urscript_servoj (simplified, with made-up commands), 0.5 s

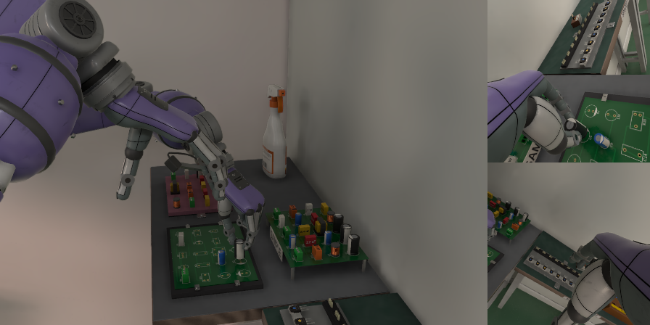R joints 156 65 -70 120 -88 101 -126, 459 -238 285, 0 0 -100, 100 0 0, 96, tips 15 -12 123, 21 106 124, 4 106 125, -13 107 122. L joints 131 33 -91 101 75 -57 30, 581 1 56, -1 1 -100, -73 68 1, 6, tips 16 -32 124, 18 -62 125, 7 -45 63, -10 -43 55. Torso joints 224. Base. Camera 467 -822 546, 14 92 -37, 99 -15 -1
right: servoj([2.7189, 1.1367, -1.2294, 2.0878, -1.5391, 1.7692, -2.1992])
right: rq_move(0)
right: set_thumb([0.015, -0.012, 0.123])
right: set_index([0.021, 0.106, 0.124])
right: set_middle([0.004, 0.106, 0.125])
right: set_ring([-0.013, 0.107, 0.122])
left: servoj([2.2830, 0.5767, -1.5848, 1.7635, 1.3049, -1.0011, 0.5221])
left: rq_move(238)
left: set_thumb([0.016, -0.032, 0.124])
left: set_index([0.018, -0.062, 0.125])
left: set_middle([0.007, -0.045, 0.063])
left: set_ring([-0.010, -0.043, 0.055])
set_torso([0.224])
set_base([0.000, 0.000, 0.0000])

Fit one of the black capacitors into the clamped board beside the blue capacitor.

right: servoj([2.7181, 1.1362, -1.2300, 2.0869, -1.5399, 1.7686, -2.1997])
left: servoj([2.2831, 0.5756, -1.6175, 1.7715, 1.2597, -0.9870, 0.5943])
left: rq_move(255)
left: set_thumb([0.019, -0.053, 0.116])
left: set_index([0.019, -0.042, 0.117])
left: set_ring([-0.010, -0.043, 0.056])
set_base([0.000, 0.000, 0.0001])
